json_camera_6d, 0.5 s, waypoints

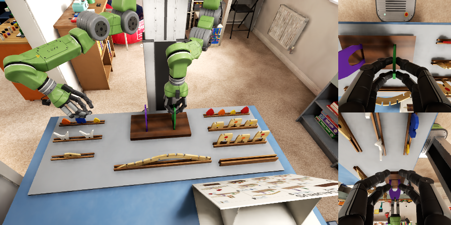R -345 -7 736, 54 52 66, -11 -73 67, 17, tips 18 -16 146, 18 16 146, -18 16 146, -18 -16 146. L 24 -18 779, -4 68 74, 99 -4 9, 0, tips 18 7 146, 18 -9 146, -18 -8 146, -18 7 146. Base. Camera 698, 4 -68 -74
{"right": {"position": [-0.345, -0.007, 0.736], "rotation": [-0.836, 0.433, 0.337, -0.109, -0.733, 0.671], "gripper": 0.017, "thumb": [0.018, -0.016, 0.146], "index": [0.018, 0.016, 0.146], "middle": [-0.018, 0.016, 0.146], "ring": [-0.018, -0.016, 0.146]}, "left": {"position": [0.024, -0.018, 0.779], "rotation": [-0.093, -0.735, 0.672, 0.995, -0.045, 0.089], "gripper": 0.000, "thumb": [0.018, 0.007, 0.146], "index": [0.018, -0.009, 0.146], "middle": [-0.018, -0.008, 0.146], "ring": [-0.018, 0.007, 0.146]}, "base": [0.000, 0.000, 0.000]}

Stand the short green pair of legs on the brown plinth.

{"right": {"position": [-0.345, -0.007, 0.736], "rotation": [-0.837, 0.433, 0.336, -0.109, -0.733, 0.671], "gripper": 0.017, "thumb": [0.018, -0.016, 0.146], "index": [0.018, 0.016, 0.147], "middle": [-0.018, 0.016, 0.147], "ring": [-0.018, -0.016, 0.147]}, "left": {"position": [0.024, -0.009, 0.789], "rotation": [-0.093, -0.736, 0.670, 0.995, -0.046, 0.088], "gripper": 0.000, "thumb": [0.018, -0.019, 0.130], "index": [0.018, 0.028, 0.120], "middle": [-0.018, 0.030, 0.120], "ring": [-0.018, -0.029, 0.120]}, "base": [0.000, 0.000, 0.000]}
